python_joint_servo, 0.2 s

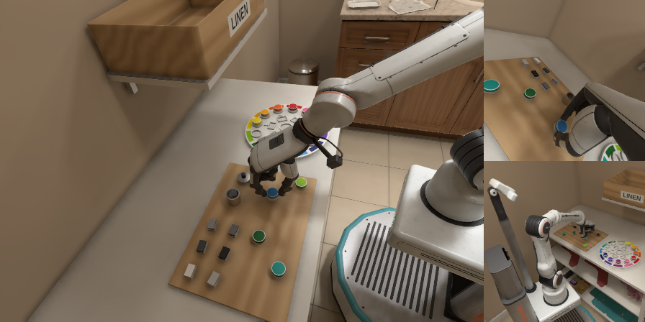R joints -30 -5 124 -6 27 -7, 499 281 847, 0 2 -100, 87 49 1, 13, tips 21 42 176, 22 90 178, 9 62 98, -14 57 87, -30 57 78. Torso joints 324. Camera 282 663 1438, 43 -54 -72, -85 -52 -11
arm.servo_j([-0.522, -0.096, 2.168, -0.106, 0.480, -0.121])
arm.gripper.move(0.013)
arm.move_thumb(0.021, 0.042, 0.176)
arm.move_index(0.022, 0.090, 0.178)
arm.move_middle(0.009, 0.062, 0.098)
arm.move_ring(-0.014, 0.057, 0.087)
arm.move_little(-0.030, 0.057, 0.078)
torso.move(0.324)

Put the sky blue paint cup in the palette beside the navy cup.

arm.servo_j([-0.512, -0.121, 2.145, -0.123, 0.536, -0.136])
arm.gripper.move(0.000)
arm.move_thumb(0.022, 0.050, 0.174)
arm.move_index(0.023, 0.083, 0.175)
arm.move_middle(0.009, 0.062, 0.094)
arm.move_ring(-0.014, 0.058, 0.083)
arm.move_little(-0.030, 0.058, 0.075)
